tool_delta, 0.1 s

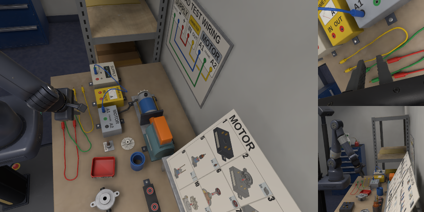R -254 666 443, 13 89 44, 12 43 -90, 23. Base. Camera 765, 9 80 59, 99 -12 0

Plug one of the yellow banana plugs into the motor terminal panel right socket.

R492493506500494517500 B500500500
